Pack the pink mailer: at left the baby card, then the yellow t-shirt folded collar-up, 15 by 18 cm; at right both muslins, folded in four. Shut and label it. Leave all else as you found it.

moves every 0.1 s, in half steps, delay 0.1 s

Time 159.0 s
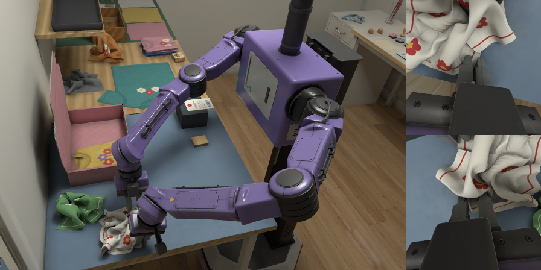C539 R464718415508596475404500471019e503646498 L471720393477596513594519529008e558632368

hold
R498500500 L496508499500500502497
R498496502
R502490510500500500503 L493508497
R508480519498500498503
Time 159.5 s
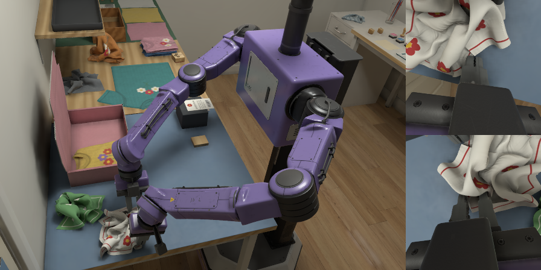C539 R464717415508596475404500471019e500646501 L471721393477596513594519529002e558632368

R510472531 L493508497
R514466538e440474576
R516462540498500498500
R516462538 L493508497
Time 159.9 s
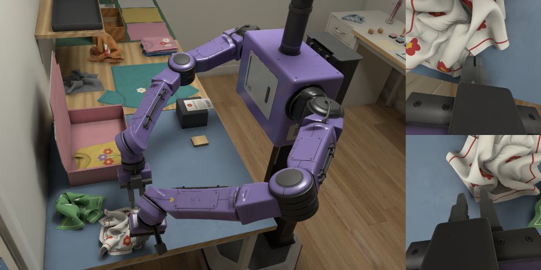C539 R467712421508596473404500471022e489641514 L471721393477596514594519529002e558632368

R515464536497500496503
R512472528
R506482519
R502492510
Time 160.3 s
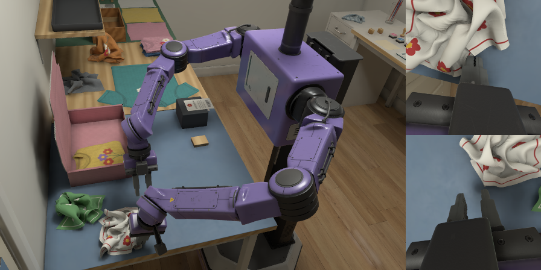C539 R470706427508596472404500471025e484636523 L471721393477596514594519529002e558632368

hold
hold
hold
hold
hold
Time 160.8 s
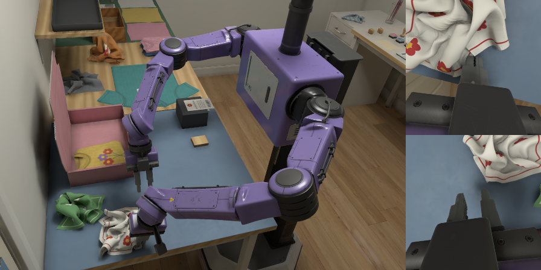C539 R470705428509596472404500471025e484636523 L471721393477596514594519529002e558632368

R495504497
hold
R495504497
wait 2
R504498507 L500494500
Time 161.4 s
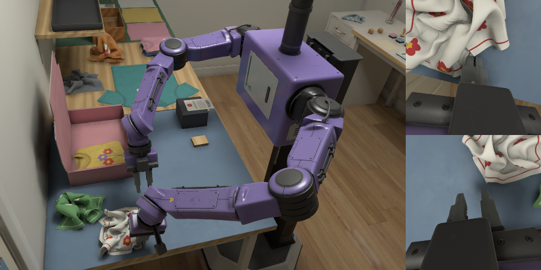C539 R470705428509596472404500471025e484636523 L471721393477596514594519529002e558632368

R512492518 L506478501
R523484532 L519454502e534486485
R531478541e483480546 L529434504
R532478538e485486548 L536428505
